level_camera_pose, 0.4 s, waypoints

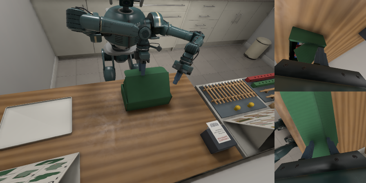R 78 515 573, 7 96 -25, 20 -26 -94, 43. L 293 573 560, -25 86 -45, 49 -29 -82, 0. Base. Camera 712, 8 77 63, 99 -10 0
R520629393507596475520474406043 L573643390475586455549471418000 B500500500

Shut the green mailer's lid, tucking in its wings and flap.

R519629394507596475520474406049 L574647386484595474590503456000
